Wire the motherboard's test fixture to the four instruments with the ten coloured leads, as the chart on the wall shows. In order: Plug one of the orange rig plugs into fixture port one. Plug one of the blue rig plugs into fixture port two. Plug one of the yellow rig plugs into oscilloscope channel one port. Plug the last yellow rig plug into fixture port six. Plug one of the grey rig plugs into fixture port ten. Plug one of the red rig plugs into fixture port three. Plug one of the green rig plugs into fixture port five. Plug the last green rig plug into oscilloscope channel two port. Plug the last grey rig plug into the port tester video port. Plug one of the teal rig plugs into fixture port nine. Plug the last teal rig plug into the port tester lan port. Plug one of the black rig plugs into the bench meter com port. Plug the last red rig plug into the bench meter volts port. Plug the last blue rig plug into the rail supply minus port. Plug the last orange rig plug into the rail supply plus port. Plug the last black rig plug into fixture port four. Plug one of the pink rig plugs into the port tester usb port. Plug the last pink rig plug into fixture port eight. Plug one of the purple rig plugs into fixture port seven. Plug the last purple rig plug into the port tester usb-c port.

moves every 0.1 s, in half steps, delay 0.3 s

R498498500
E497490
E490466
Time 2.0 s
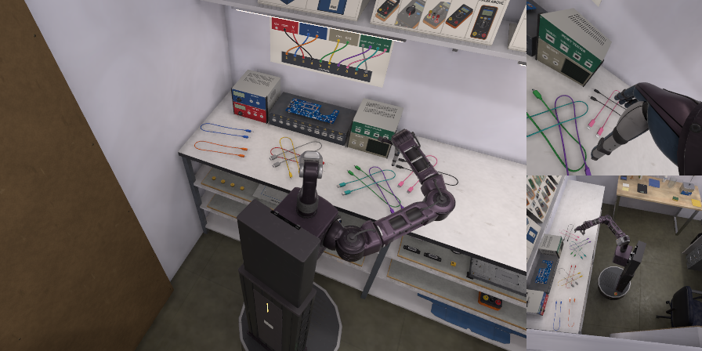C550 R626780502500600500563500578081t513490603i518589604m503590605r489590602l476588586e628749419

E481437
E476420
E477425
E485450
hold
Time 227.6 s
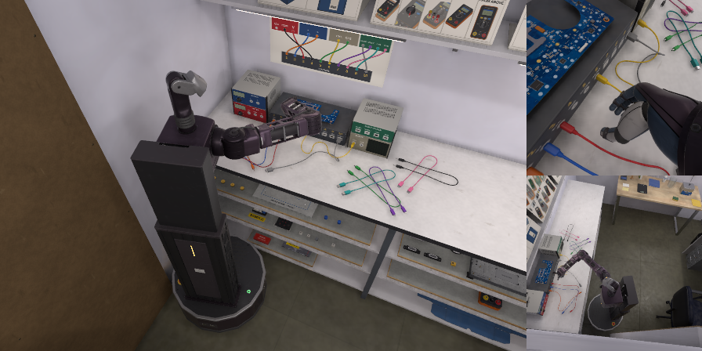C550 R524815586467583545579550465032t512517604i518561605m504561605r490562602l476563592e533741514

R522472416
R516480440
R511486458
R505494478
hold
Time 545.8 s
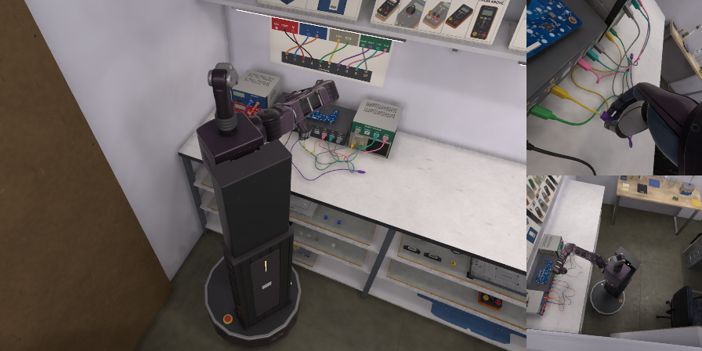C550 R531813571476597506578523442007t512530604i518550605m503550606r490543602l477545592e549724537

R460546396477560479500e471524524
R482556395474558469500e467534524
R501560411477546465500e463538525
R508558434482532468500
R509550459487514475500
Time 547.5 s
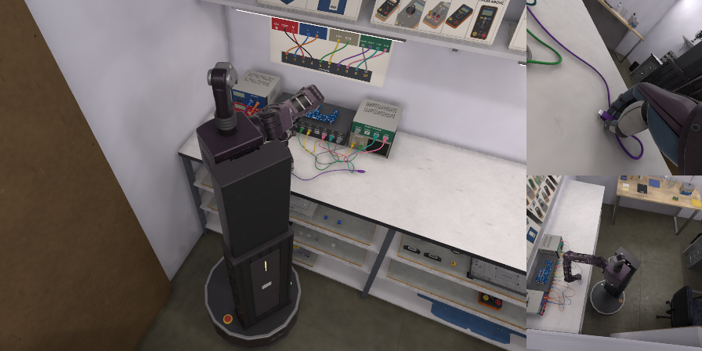C550 R517833537506600493529491405009t513530604i518551605m503551606r489547603l476549592e536736546

Rt499491501m500503500
Rt499492501
hold
hold
Rt499493500
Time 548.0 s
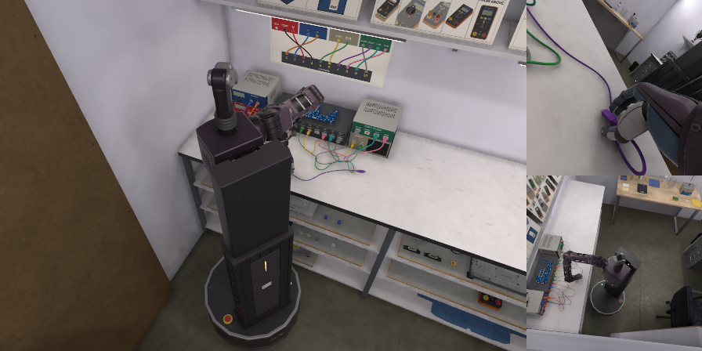C550 R517833537506600493529491405030t513519604i518562605m503561605r489561602l477563592e537736546

hold
R498500502
R498496502t500495501
R498482500
R498466498t500501500i500499500r500497500l500497500
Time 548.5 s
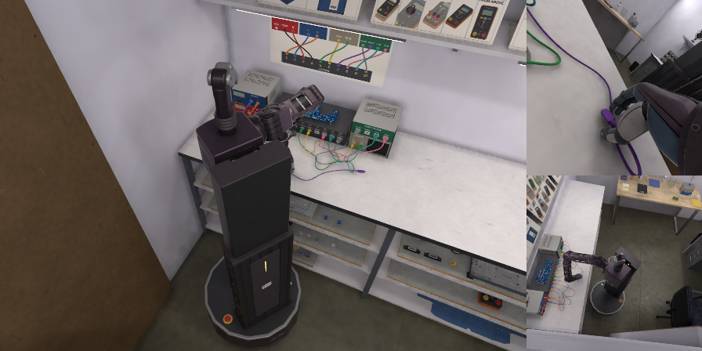C550 R517833537506600493529491405033t513516604i518562605m503561605r489561602l477563592e537736546

R498448498t501514498i500494499m500497499r500495500l500495500
R500434498t502524495i499490498m500495499
R500430498t500504500i500499500m500499500r500497500l500497500
R500438498t499494501i500505501m500502501r500505500l500504500
R498456498t499489502
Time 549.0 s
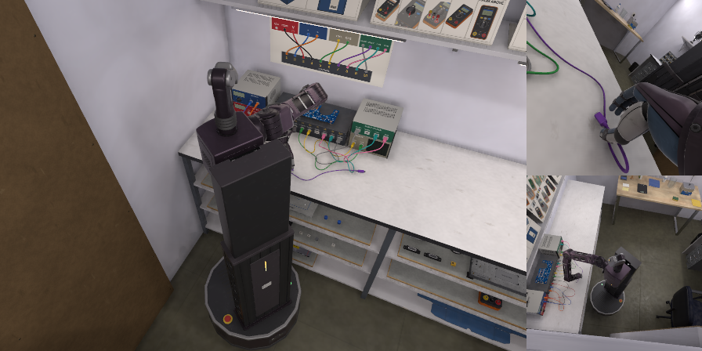C550 R517825537506600493529491405027t513519604i518558605m503560605r489558602l477560592e540733545

hold
R498494500
hold
hold
hold
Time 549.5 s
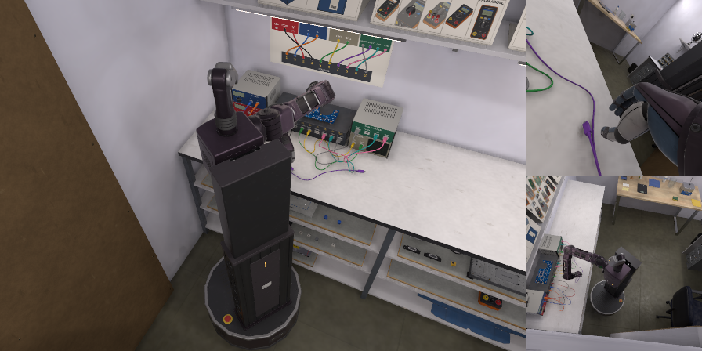C550 R517814537506600493529491405030t512518604i518561605m503561605r489562602l477563592e546727540

hold
hold
hold
hold
R500498500500514500500
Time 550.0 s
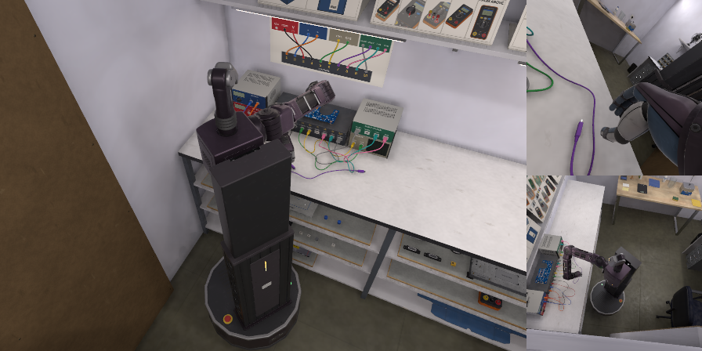C550 R517814537506600493529491405031t512518604i518561605m503561605r489562602l477563592e546727540

R500498502500530500500
R503500506500550500500
R505502509500562500500
R508508513500576500500
R508512517500586500500
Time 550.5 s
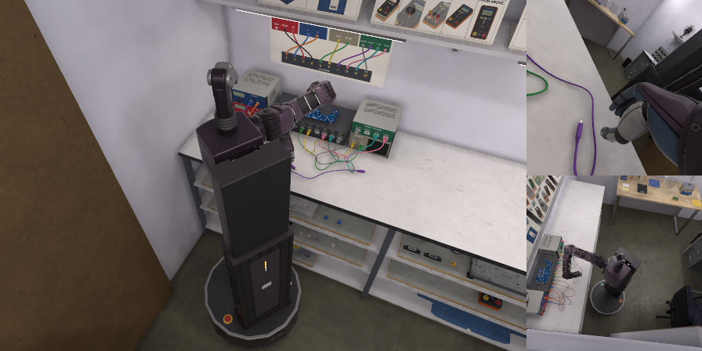C550 R517814537505600492516491402031t512518604i518561605m503561605r489562602l477563592e547727539

R510516519500590500500
R512520519502592500500
R510524517502580500500
R508524513502566500500
R505526509500544500500
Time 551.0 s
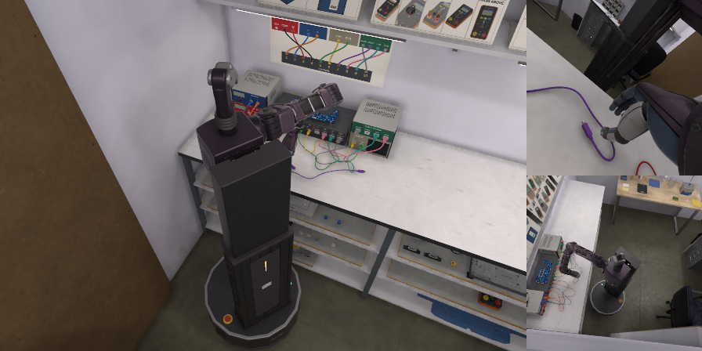C550 R519817541499600490450491414031t512518604i518561605m503561605r489562602l477563592e552725534

R503528506500526500500
R498520502
hold
hold
hold
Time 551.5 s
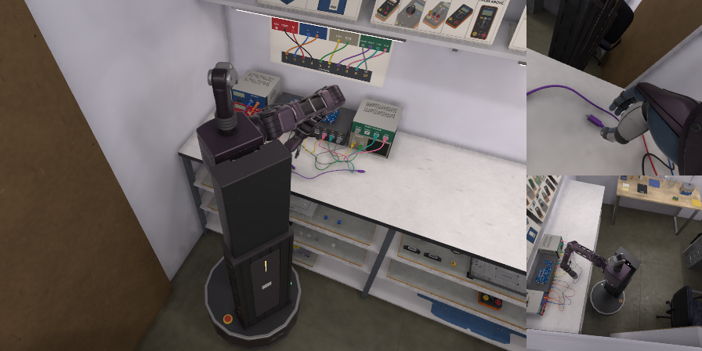C550 R521823544495600492419491442031t512518604i518561605m503561605r489562602l477563592e554726531

R503508496500498500500
R509520493500496500500
R511530493500496500500
R511532493e482518518
R505526495
R504516501
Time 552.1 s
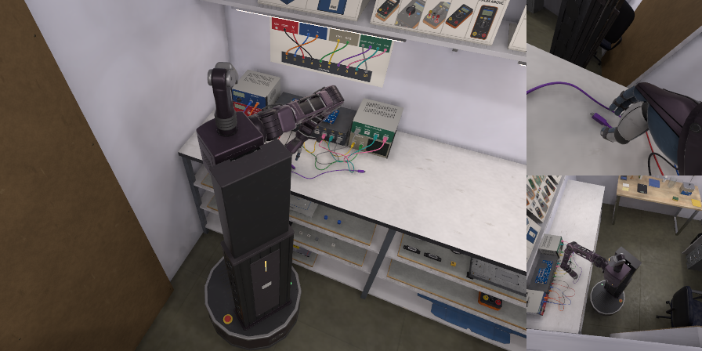C550 R522826544495600492419491442031t512518604i518561605m503561605r489562602l477563592e553728532

R506508503
R509502507
R511498509
R511498509
R507496507
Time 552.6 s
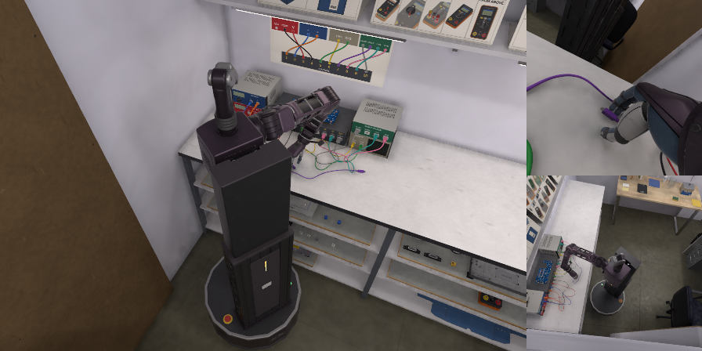C550 R524831543495600492420491441031t512518604i518561605m503561605r489562602l477563592e550731535

R501492504
R490480501
R482470500
R478468501
R478472503
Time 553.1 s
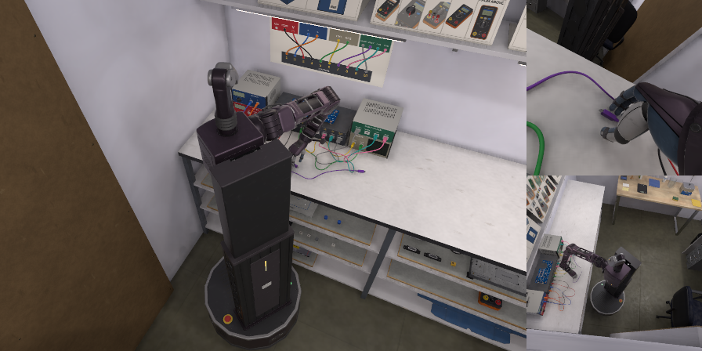C550 R526831545495600492420491441031t512518604i518561605m503561605r489562602l477563592e550731535

R484482502
R492492501
hold
hold
hold
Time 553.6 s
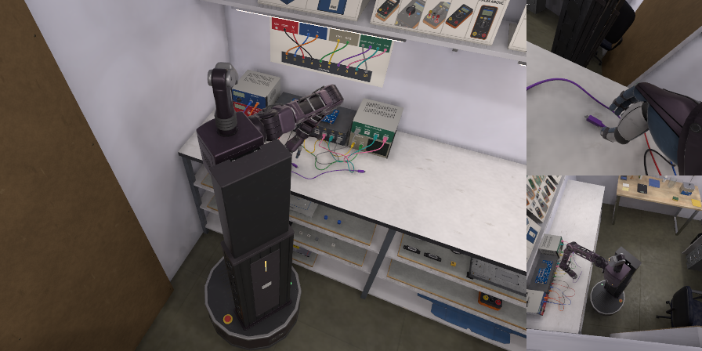C550 R522825546495600492420491441031t512518604i518561605m503561605r489562602l477563592e553727533

R510506499505492495500
R522512499509484493500
R526520501511480493500
R524522501509484493500
R514520500505490495500
R506514499
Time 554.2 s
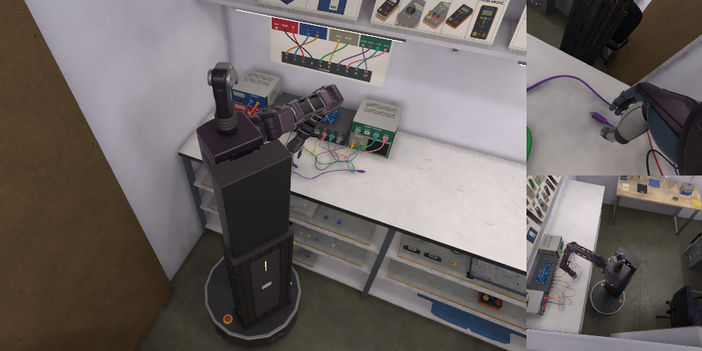C550 R525826546498600496424496435031t512518604i518561605m503561605r489562602l477563592e553727533

R502506500
R502502504
R505500505
R505500507
R505502507
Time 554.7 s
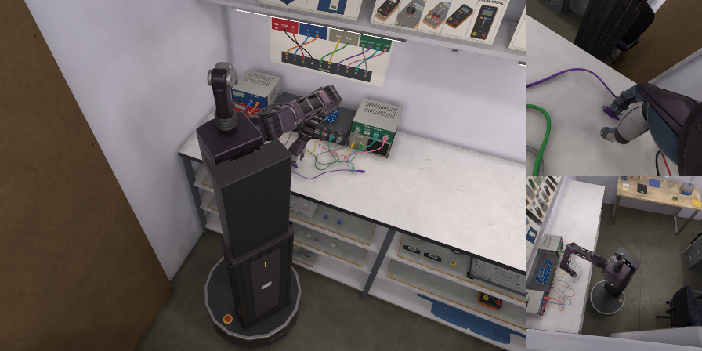C550 R528830546501600499428500431031t512518604i518561605m503561605r489562602l477563592e551729534

R505502507
R505502507
R505502505
R504496503
R500488502
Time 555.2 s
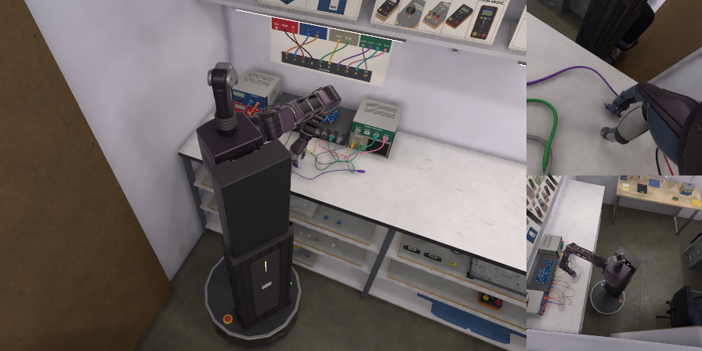C550 R530830548501600499428500431031t512518604i518561605m503561605r489562602l477563592e551729535

R486478498496500502500
R471472496493500505500
R461474493491500507500
R463480495491500505500
R475490495493500505500
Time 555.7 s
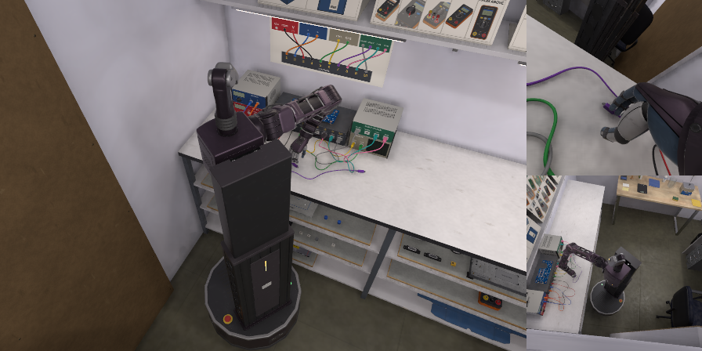C550 R529828549500600497428498431031t512518604i518561605m503561605r489562602l477563592e551729534

hold
hold
hold
R499508490t500505500i500495500m500495500r500495500l500497500
R497518480
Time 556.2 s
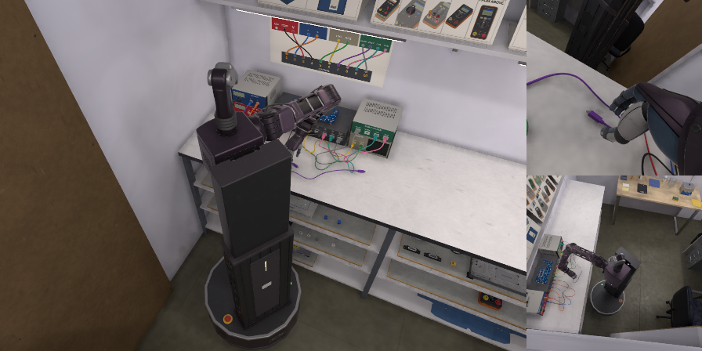C550 R523824548496600492428491431031t512518604i518561605m503561605r489562602l477563592e551728535

R499526476i500495500m500495500r500495500l500496500
R499530480t500504500i500495500m500495500r500495500l500496500
R501528490i500495500m500495500r500495500l500496500
R501524494t500503500i500495500m500495500r500495500l500495500
R500516498t500503500i500495500m500495500r500495500l500494500
Rt500504500i500495500m500495500r500495500l500494500
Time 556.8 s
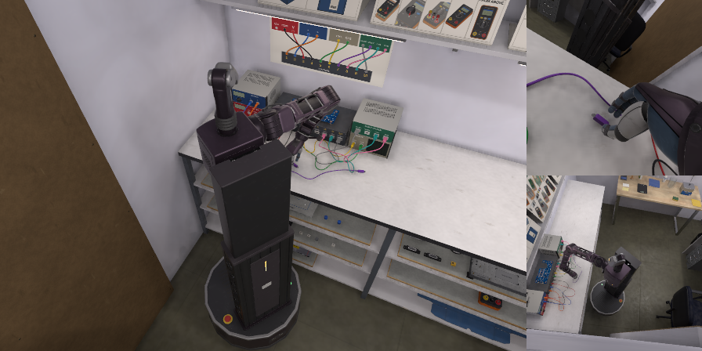C550 R524829544496600492428491431020t513523604i518555605m503555605r489556602l477559592e550730535

Rt500504500i500495500m500495500r500495500l500494500
R498500498t500504500i500495500m500494500r500495500l500494500
Rt500499500i500494500m500494500r500495500l500494499
Rt500506499i500497499m500499499r500494500l500494499
Rt501516494i499493496m501497497
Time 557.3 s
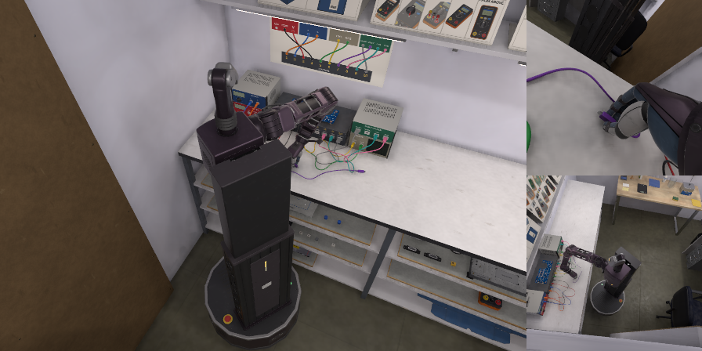C550 R524833544496600492428491431009t513527604i518548605m503548606r489549602l477551592e548733537

Rt502525490i499489494m501496496l500498500
Rt503527488i499485492m501491496r501496500l500497500
Ri499484493
hold
hold
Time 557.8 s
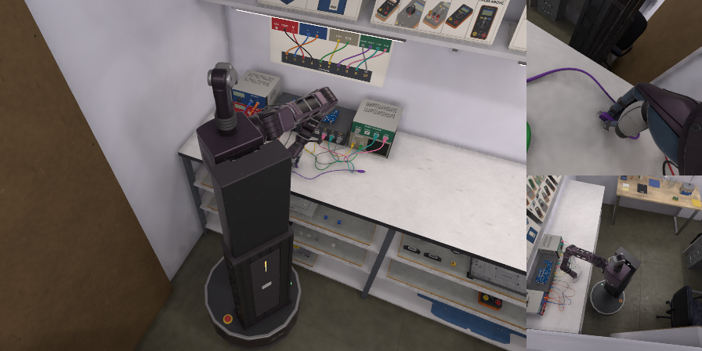C550 R524833543496600492428491431004t513529604i517546606m504546605r489542603l477543591e548733537

Rt502524489
R498490498
R496474497
R489452493
R481432490
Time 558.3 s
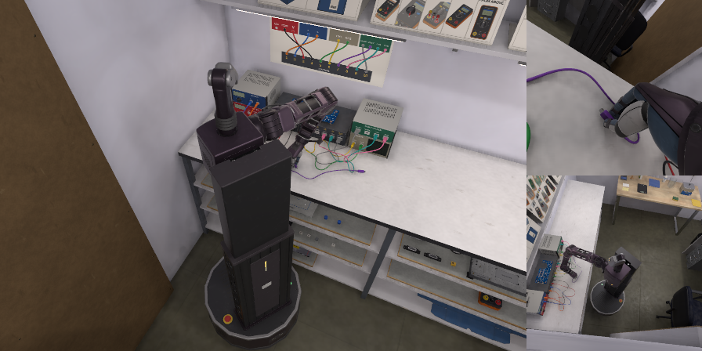C550 R524833543496600492428491431003t514531604i515547606m504545606r490539603l477540591e548733537

R465420482498488496500
R448414472495468491500
R431416465492446485500
R418424460493430481500
R412434457495422476500e446504563
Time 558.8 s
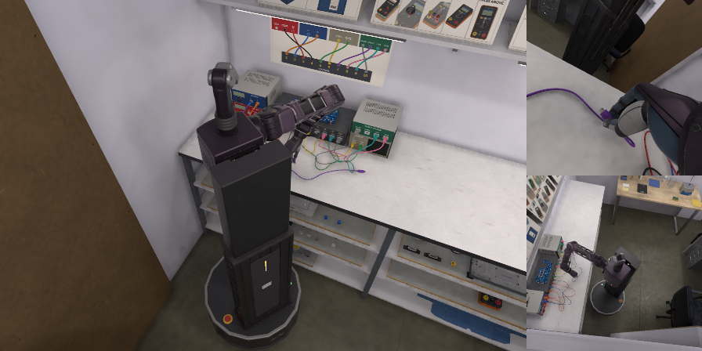C550 R520820542497600491430492429003t515531604i515547606m504545606r490538603l477540591e555725531

R407444453499418474500e413506588
R401450450501416476500e378502604
R397456449503416477500e333488612
R395462451505424479500e294468603
R395466453508432481500e272452578
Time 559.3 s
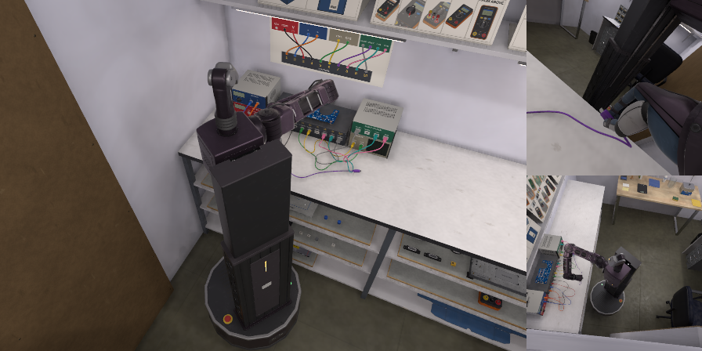C550 R502803532519598492478497403003t515531604i515547606m504545606r490538603l477540591e546724541

R402472458506452487500
R415478467503474494500
R434486476
R452492486
R467496492
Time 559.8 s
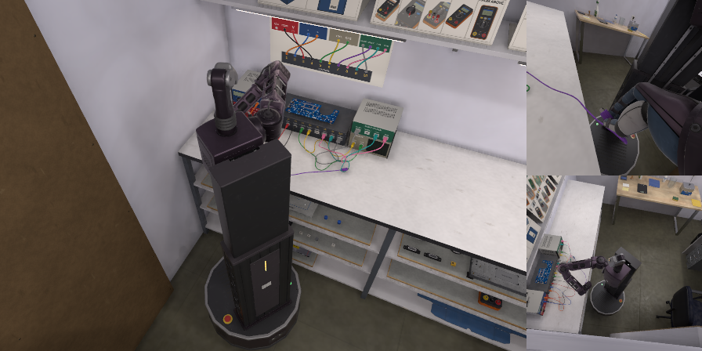C550 R477793522534593514538500407003t515531604i515547606m504545606r490539603l477540591e499718562

hold
hold
hold
hold
hold
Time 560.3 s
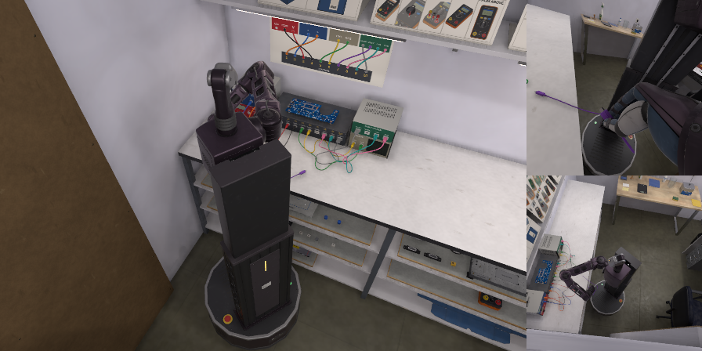C550 R466791519534593516541500409003t515531604i515547606m504545606r490538603l477540591e486718562

hold
hold
hold
hold
hold
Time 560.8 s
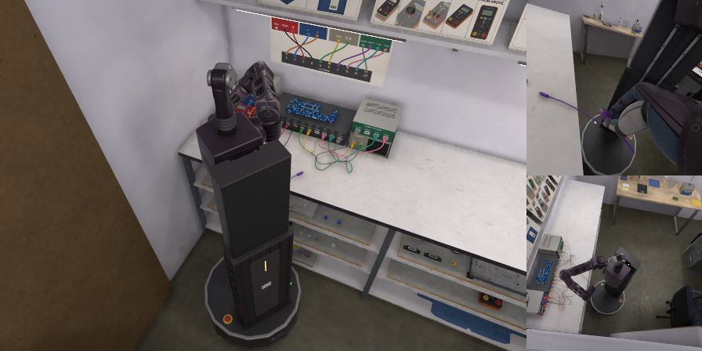C550 R466791519534593515541500409003t515531604i515547606m504545606r490538603l477540591e487718562

hold
hold
hold
hold
hold
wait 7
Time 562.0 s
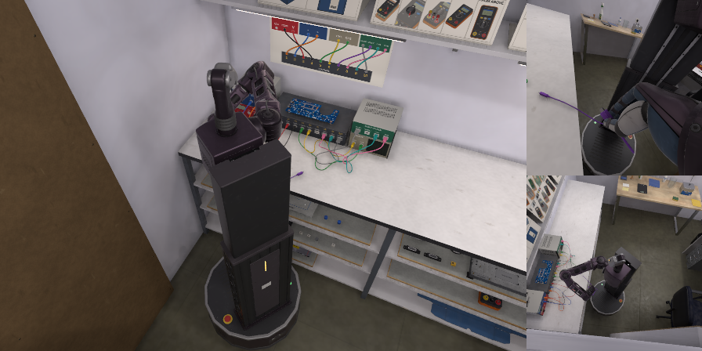C550 R466791519534593515541500409003t515531604i515548606m504545606r490538603l477540591e487718562

hold
hold
hold
hold
hold
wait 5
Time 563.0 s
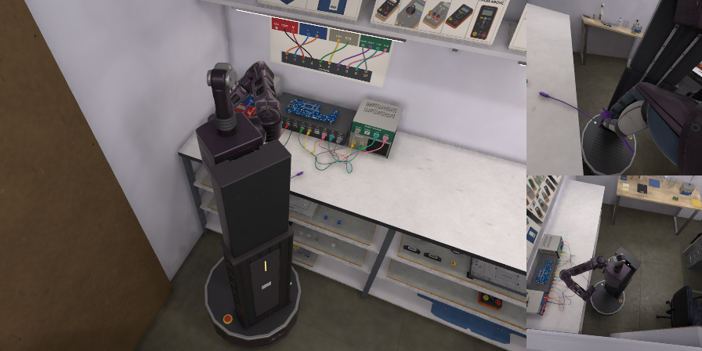C550 R466791519534593515541500409003t515531604i515548606m504545606r490538603l477540591e487718562

hold
hold
hold
hold
hold
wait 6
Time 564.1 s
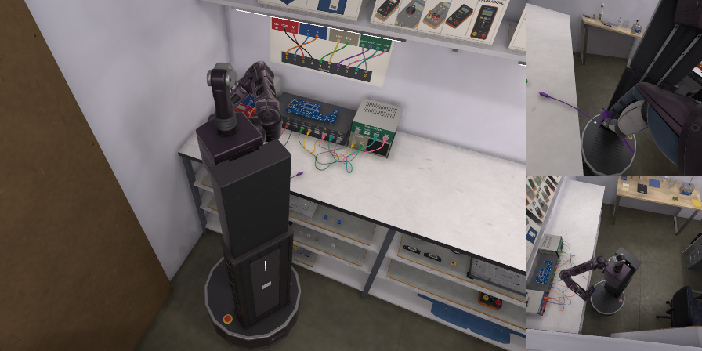C550 R466791519534593515541500409003t515531604i515548606m504545606r490538603l477540591e487718562

hold
hold
hold
hold
hold
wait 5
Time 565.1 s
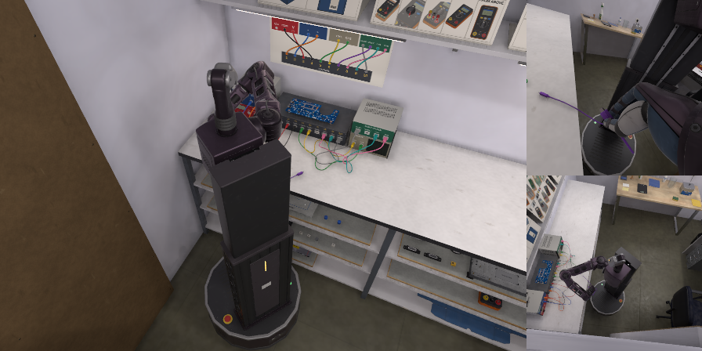C550 R466791519534593515541500409003t515531604i515548606m504545606r490538602l477540591e487718562

hold
hold
hold
hold
hold
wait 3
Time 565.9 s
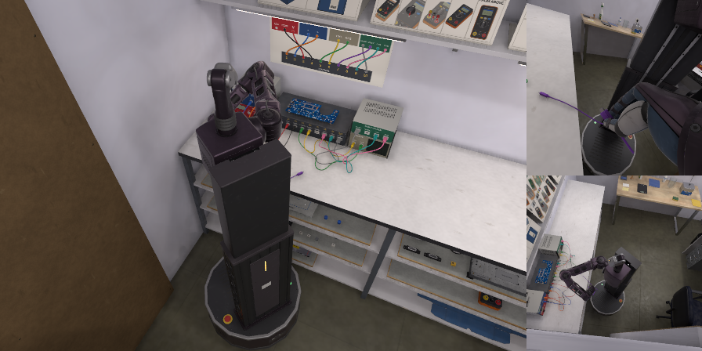C550 R466791519534593515541500409003t515531604i515548606m504545606r490538602l477540591e487718562

hold
hold
hold
hold
hold
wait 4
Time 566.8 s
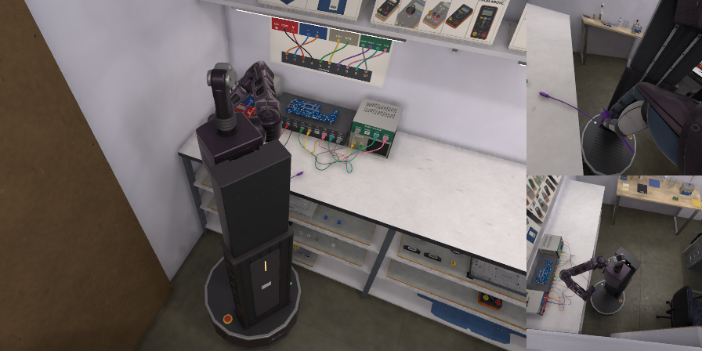C550 R466791519534593515541500409003t515531604i515548606m504545606r490538602l477540591e487718562

hold
hold
hold
hold
hold
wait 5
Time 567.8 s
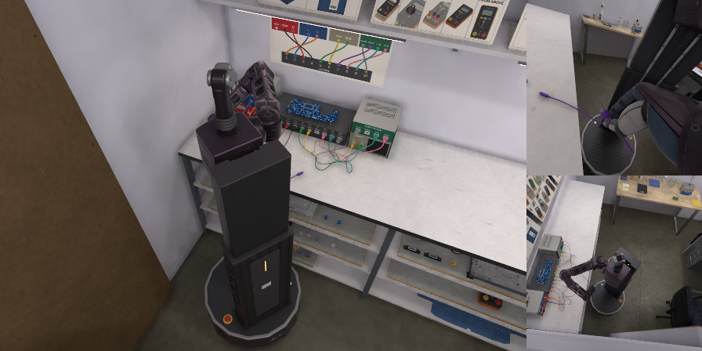C550 R466791519534593515541500409003t515531604i515548606m504545606r490538602l477540591e487718562

hold
hold
hold
hold
hold
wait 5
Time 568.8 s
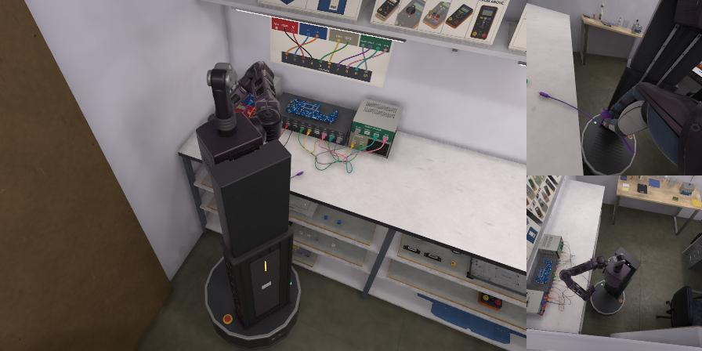C550 R466791519534593515541500409003t515531604i515548606m504545606r490538602l477540591e487718562

hold
hold
hold
hold
hold
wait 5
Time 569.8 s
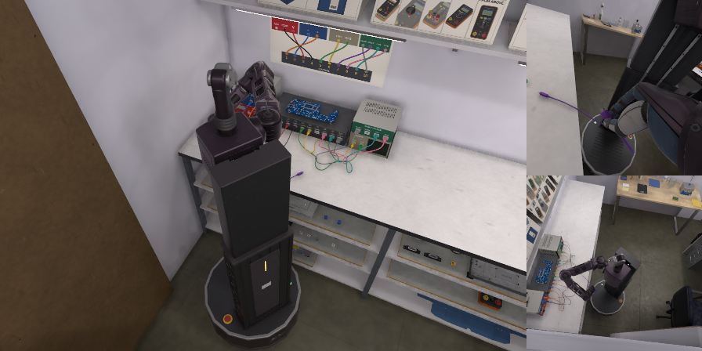C550 R466791519534593515541500409003t515531604i515548606m504545606r490538602l477540591e487718562

hold
hold
hold
hold
hold
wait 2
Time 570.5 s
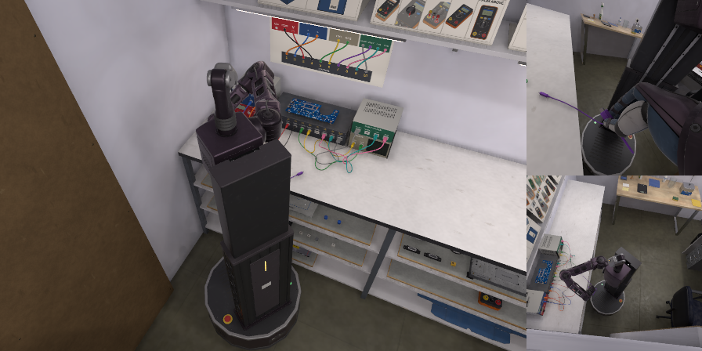C550 R466791519534593515541500409003t515531604i515548606m504545606r490538602l477540591e487718562

hold
hold
hold
hold
hold
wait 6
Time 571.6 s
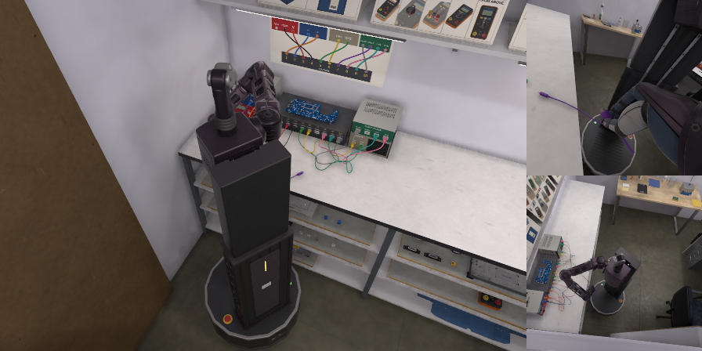C550 R466791519534593515541500409003t515531604i515548606m504545606r490538602l477540591e487718562

hold
hold
hold
hold
hold
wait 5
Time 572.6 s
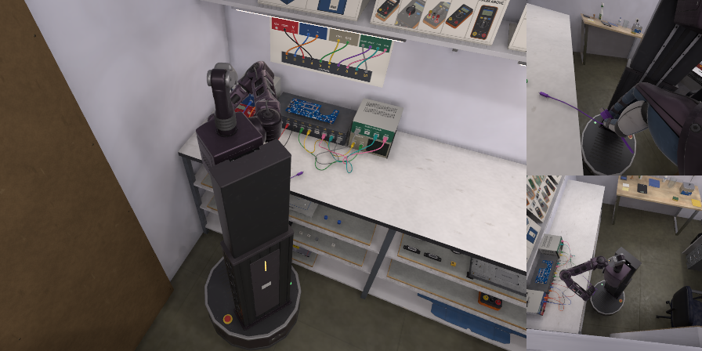C550 R466791519534593515541500409003t515531604i515548606m504545606r490538602l477540591e487718562

hold
hold
hold
hold
hold
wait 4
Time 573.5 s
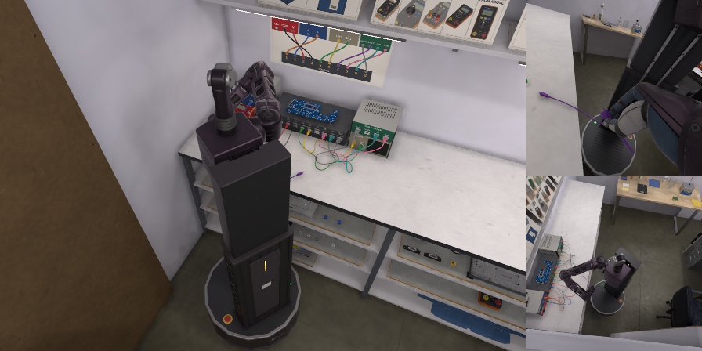C550 R466791519534593515541500409003t515531604i515548606m504545606r490538602l477540591e487718562

hold
R507504509500500502500
R517508524503500506500
R533516536506498515500e542470501
R546524544511494525500e568468499
R562534546515494538500e614478491
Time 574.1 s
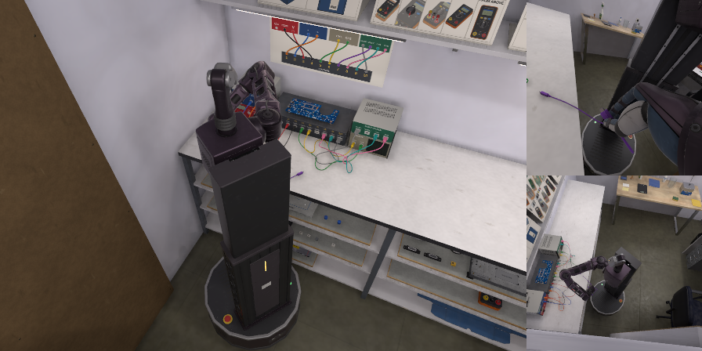C550 R467792521533593516541501409003t515531604i515548606m504545606r490538602l477540591e487718562

R572542545518494548500e664508475
R580546542521496552500
R581550536525500553500
R581552534525504553500e709554370
R581552532525506553500e688550345
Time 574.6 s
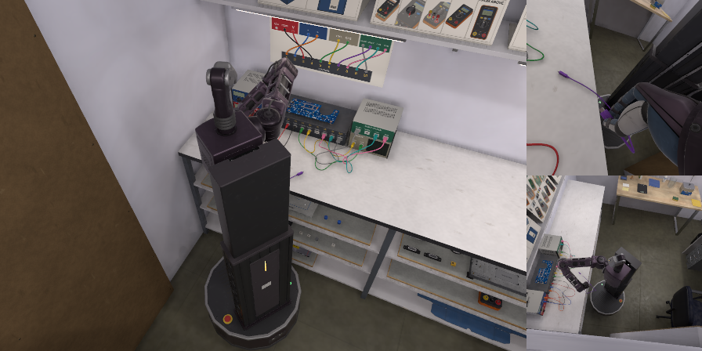C550 R480800532505596527541523412003t515531604i515548606m504545606r490538602l477540591e511714560

R591552535527508549500
R589554533526510549500
R587554531525512549500e558478416
R582552530522514546500
R564536524518512532500
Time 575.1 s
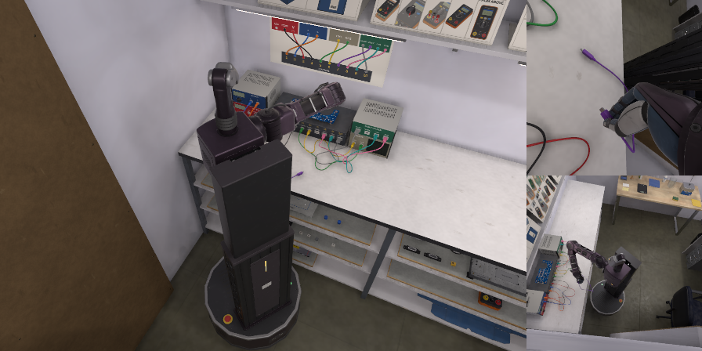C550 R499813541466582547520554418003t515531604i515548606m504545606r490538602l477540591e554723532

R541524519512508519500
R526516511507506511500
R521514509505504509500
R521514509505504505500
R521512509502502504500
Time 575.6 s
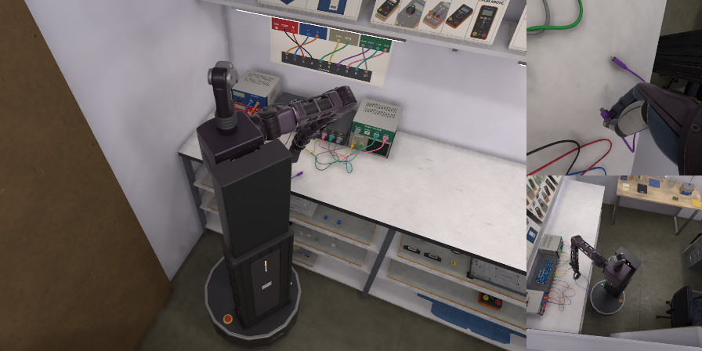C550 R515822547450562561495568427003t515531604i515548606m504545606r490538602l477540591e562719520

R519510508
hold
hold
hold
hold
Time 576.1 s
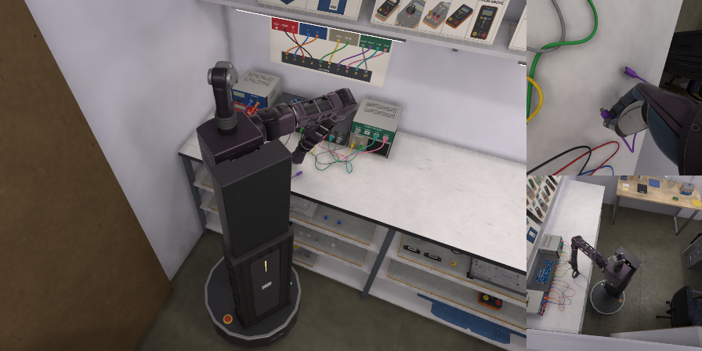C550 R520825549449558564490569429003t515531604i515548606m504545606r490538602l477540591e562721519

hold
hold
R496498501
hold
hold
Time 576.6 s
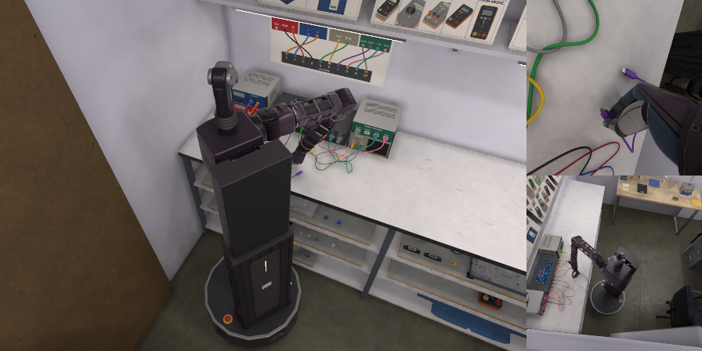C550 R521825549449558564490569429003t515531604i515548606m504545606r490538602l477540591e562721519

hold
hold
hold
hold
hold
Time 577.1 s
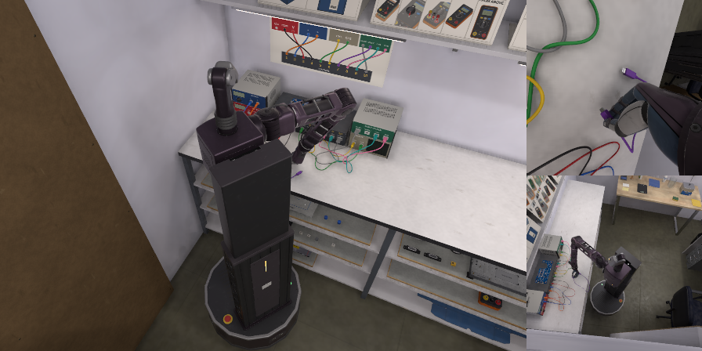C550 R520825549449558564490569429003t515531604i515548606m504545606r490538602l477540591e562721519

hold
hold
hold
hold
hold
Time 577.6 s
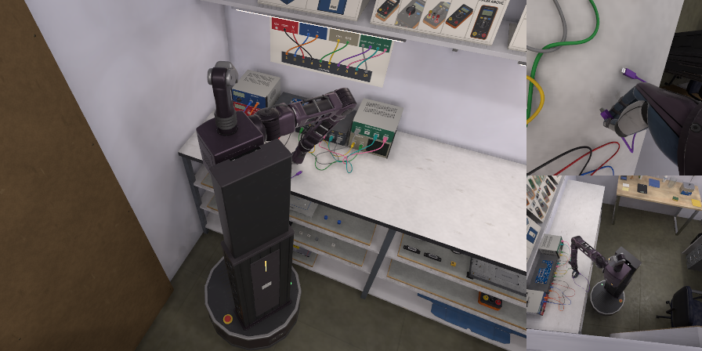C550 R520825549449558564490569429003t515531604i515548606m504545606r490538602l477540591e562721519

hold
hold
hold
hold
hold
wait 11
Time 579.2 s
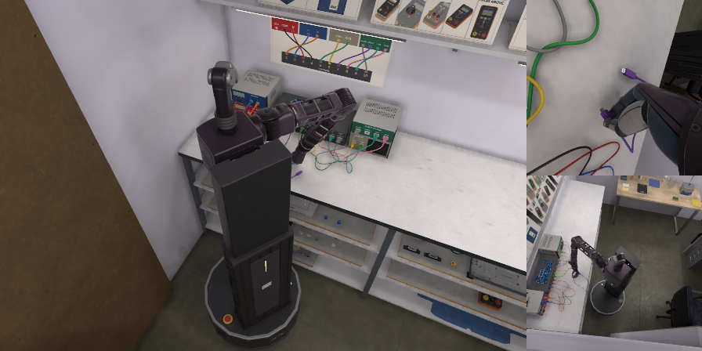C550 R520825549449558564490569429003t515531604i515548606m504545606r490538602l477540591e562721519

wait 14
R508506503
R517516506e492508515
R523524509
R526526511
R521520509
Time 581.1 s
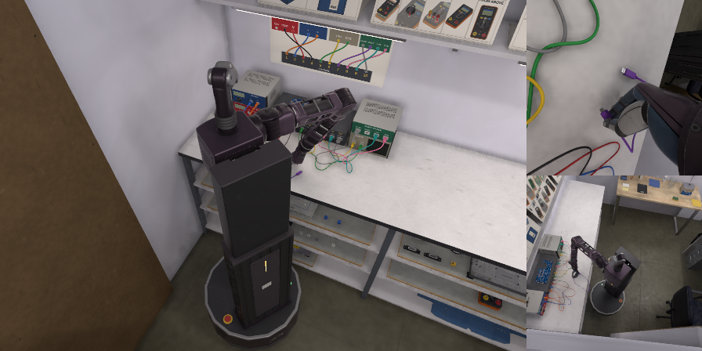C550 R521825549449558564490569429003t515531604i515548606m504545606r490538602l477540591e562722520

R513514506
R506508501
hold
R500500500
hold
